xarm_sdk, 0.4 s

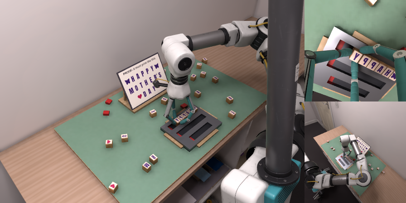R 476 -121 39, 0 -3 -100, -1 -100 3, 20, tips 0 -13 198, 16 8 199, -16 8 199. Base. Camera 17 447 780, 54 -52 -66, -69 -72 0
arm.set_servo_cartesian([476.5, -121.1, 39.1, 178.0, 0.0, -0.3])
arm.set_gripper_position(96)
arm.move_thumb(0.0, -13.2, 197.9)
arm.move_index(15.9, 7.6, 198.7)
arm.move_middle(-16.2, 7.7, 199.0)
base.move(0.0, 0.0, 0.0)

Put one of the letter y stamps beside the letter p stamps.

arm.set_servo_cartesian([476.6, -121.1, 39.2, 178.0, 0.0, -0.3])
arm.set_gripper_position(120)
arm.move_thumb(0.0, -16.4, 197.9)
arm.move_index(18.7, 9.1, 199.0)
arm.move_middle(-18.5, 9.2, 199.2)
base.move(0.0, -0.1, 0.0)
